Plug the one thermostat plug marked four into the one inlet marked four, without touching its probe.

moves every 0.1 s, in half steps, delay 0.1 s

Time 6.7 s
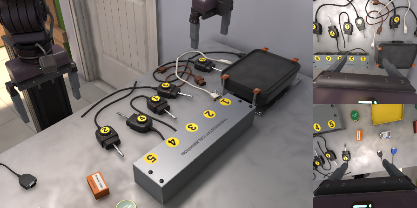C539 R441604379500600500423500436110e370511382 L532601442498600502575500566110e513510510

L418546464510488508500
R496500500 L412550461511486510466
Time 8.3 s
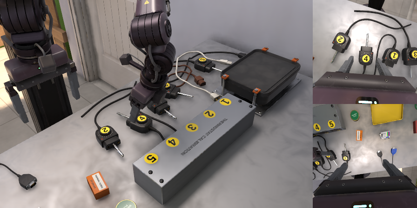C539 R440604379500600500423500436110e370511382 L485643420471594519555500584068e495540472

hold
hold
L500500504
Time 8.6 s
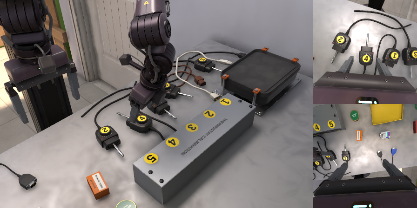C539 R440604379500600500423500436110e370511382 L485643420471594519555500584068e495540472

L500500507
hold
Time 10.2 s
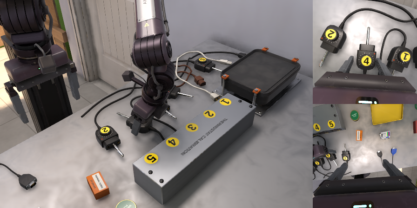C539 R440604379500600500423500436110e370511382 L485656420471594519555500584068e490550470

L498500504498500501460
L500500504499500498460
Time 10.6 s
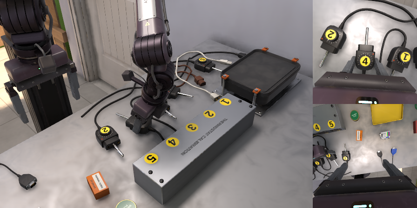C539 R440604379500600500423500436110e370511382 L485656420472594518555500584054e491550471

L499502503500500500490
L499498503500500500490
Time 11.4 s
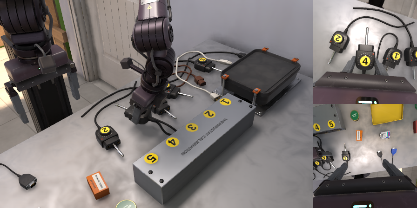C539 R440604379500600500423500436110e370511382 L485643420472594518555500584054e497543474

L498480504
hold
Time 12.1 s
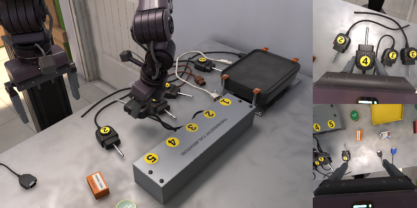C539 R440604379500600500423500436110e370511382 L485641420471594519555500584054e497541474

L495448510
L491430512500502500500e515452512
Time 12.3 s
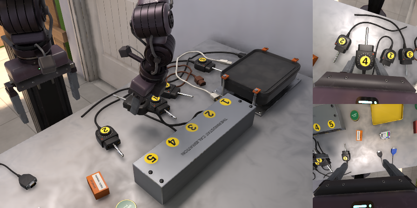C539 R440604379500600500423500436110e370511382 L485636421471594519555500584054e499539475

L488420515500508500500e508438509
L486420518500514500500e501432506
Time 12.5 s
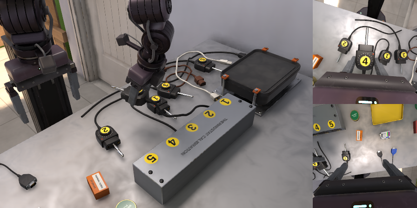C539 R440604379500600500423500436110e370512382 L483625422472594519557501582054e502531478

L486432518502524499500e487426494
L487446520502538499500e476436484
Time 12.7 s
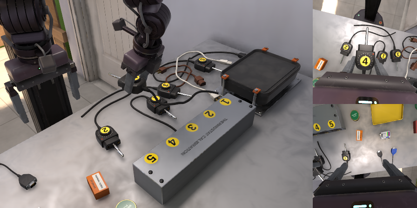C539 R440604379500600500423500436110e370512382 L482619424473594520562500579054e502527479

L487468520501552502500e468454475
L486488518501564502500e461464468
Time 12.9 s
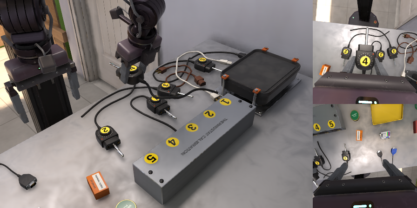C539 R440604379500600500423500436110e370511382 L481614426477594525574500567054e500519478

L487498517500572500500e452460464
L487500517499576498500e448458466
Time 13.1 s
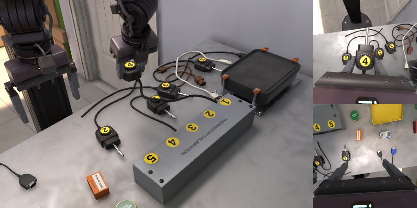C539 R440604379500600500423500436110e370511382 L479613428486594531592501539054e494513474

L488500515499576498500e452464471
L490500511500576500500e459476476
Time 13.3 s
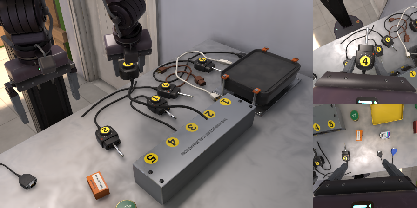C539 R440604379500600500423500436110e370511382 L478613429496594534599500510054e489509471

L494500506500576500500e461480479
L497500502500576500500
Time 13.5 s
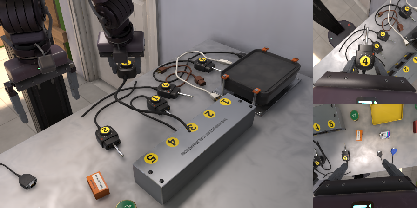C539 R440604379500600500423500436110e370511382 L477613430504594534599500488054e487508470

L499500498500576500500
L500500496499576498500
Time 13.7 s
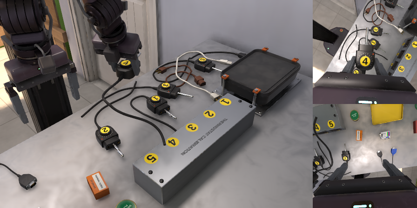C539 R440604379500600500423500436110e370511382 L477613429514594531591500459054e483505468

L500502496499576498500e485486498
L497502495500576500500
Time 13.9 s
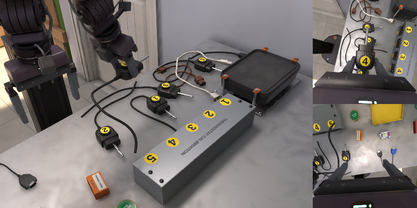C539 R440604379500600500423500436110e370512382 L477613428525594524570500429054e480502468

L499500494500578500500e501488506
L499500491500578500500
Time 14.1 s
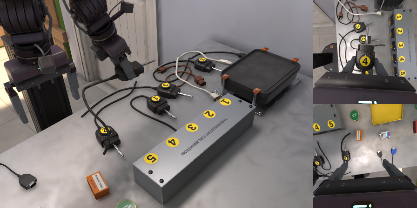C539 R440604379500600500423500436110e370512382 L477613427529594518552500415054e479501468

L500500488500576500500e508488514
L502500485500576500500e512488516
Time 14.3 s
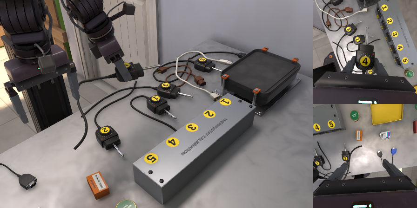C539 R440604379500600500423500436110e370511382 L477613426534594506518500402054e480499470

L503500479500576500500e510480520
L505500478500576500500e519486523
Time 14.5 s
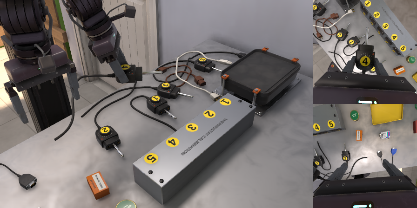C539 R440604379500600500423500436110e370511382 L477613423534594496488500401054e481497471

L503500479498572501500e537500529
L505502481498568501500e551514532
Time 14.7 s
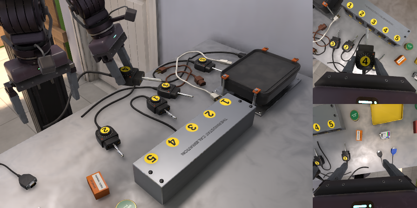C539 R440604379500600500423500436110e370512382 L477613421533594489467500406054e483496473

L506514482500558500500e554532526
L508530483500544500500e548546517
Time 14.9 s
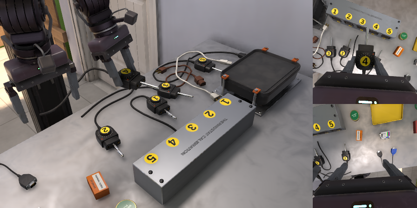C539 R440604379500600500423500436110e370511382 L478613418529594481444500417054e488498476

L508554483500530500500e546572506
L508578483500518500500e542596500
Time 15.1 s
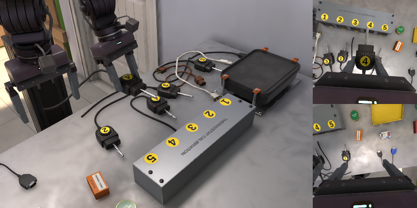C539 R440604379500600500423500436110e370511382 L479618416526594477433500426054e493503478

L510598489e525598491
L507606493e515604490
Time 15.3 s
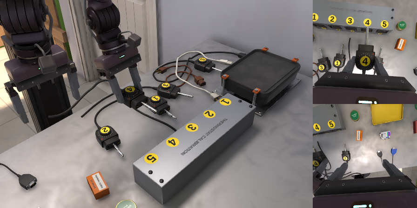C539 R440604379500600500423500436110e370512382 L481630414524594476429501430054e499519477

L504596495e504586491
L505578497497500499500e501566494
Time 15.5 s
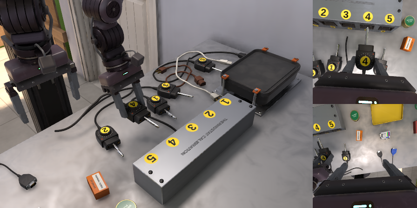C539 R440604379500600500423500436110e370512382 L481641413524594476429501430054e499529476

L507550493e503546501
L511526491e501526502
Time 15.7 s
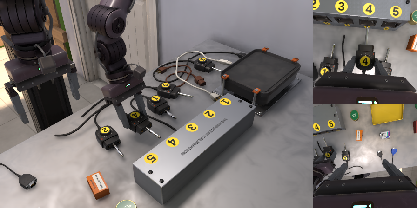C539 R440604379500600500423500436110e370512382 L482647413524594476429500430054e499533476

L507512493e500512500
L507504496e501506502
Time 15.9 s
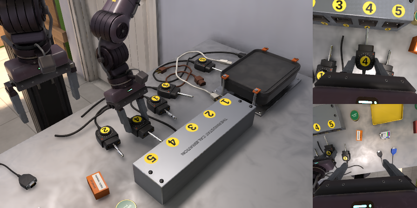C539 R440604379500600500423500436110e370511382 L483649411524594475429500430054e500536476

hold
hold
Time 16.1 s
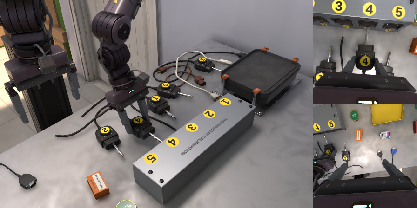C539 R440604379500600500423500436110e370511382 L484649411524594475429500430054e500537476

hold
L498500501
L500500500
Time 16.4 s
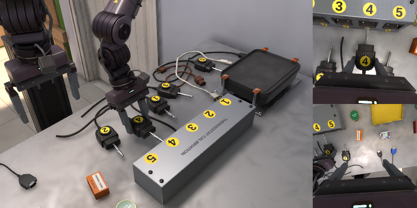C539 R440604379500600500423500436110e370511382 L484649411524594475429500430054e500537476

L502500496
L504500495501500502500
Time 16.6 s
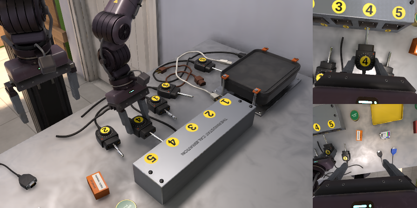C539 R440604379500600500423500436110e370511382 L484649410524594475429500430054e500537476

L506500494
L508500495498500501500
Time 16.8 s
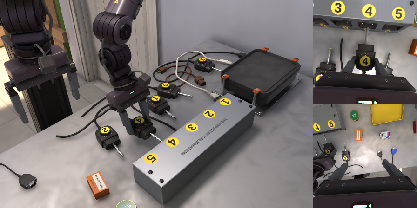C539 R440604379500600500423500436110e370511382 L485649410524594476429500430054e499537476

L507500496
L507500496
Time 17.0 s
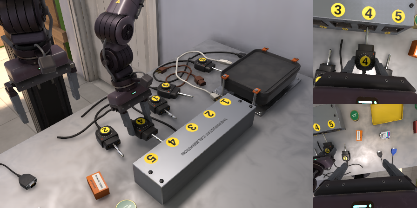C539 R440604379500600500423500436110e370511382 L486649409523594475429499430054e500537476

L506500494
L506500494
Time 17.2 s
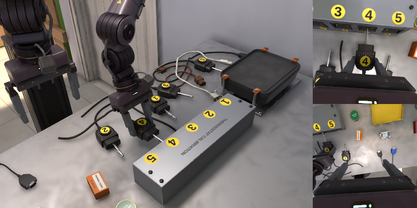C539 R440604379500600500423500436110e370511382 L486649408523594475429499430054e500537476

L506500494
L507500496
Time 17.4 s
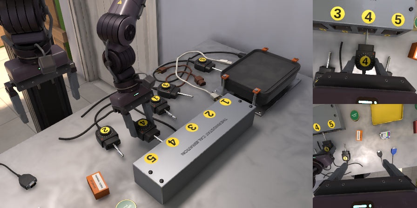C539 R440604379500600500423500436110e370511382 L487649407523594475429499430054e499538476

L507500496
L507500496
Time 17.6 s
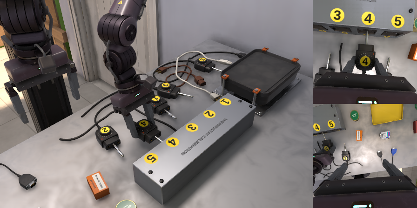C539 R440604379500600500423500436110e370511382 L488649406523594475429499430054e499538476

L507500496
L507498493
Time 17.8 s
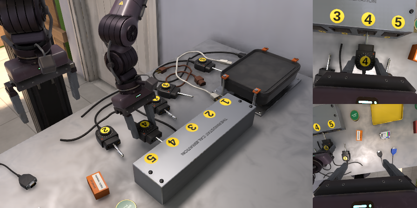C539 R440604379500600500423500436110e370511382 L489649406523594476429499430054e499538475

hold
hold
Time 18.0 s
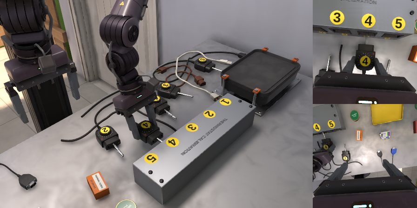C539 R440604379500600500423500436110e370511382 L489649405523594476429499430054e499538475

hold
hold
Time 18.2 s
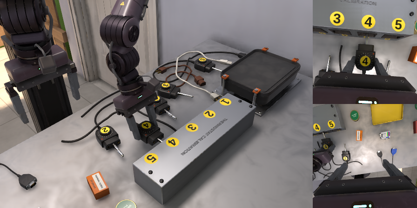C539 R440604379500600500423500436110e370511382 L489649405523594476429499430054e499538475

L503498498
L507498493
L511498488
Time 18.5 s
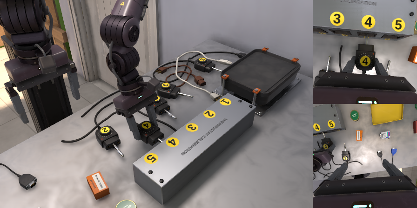C539 R440604379500600500423500436110e370511382 L490649404523594476429499430054e499538475

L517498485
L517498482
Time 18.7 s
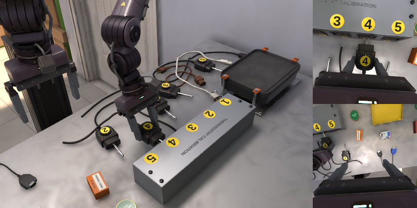C539 R440604379500600500423500436110e370511382 L491649403523594476429499430054e498538475

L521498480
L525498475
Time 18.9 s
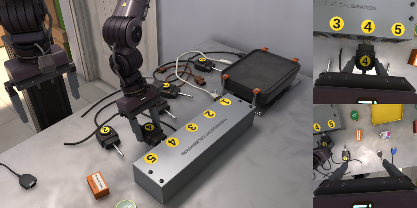C539 R440604379500600500423500436110e370511383 L492649402523595477429500430055e497539474

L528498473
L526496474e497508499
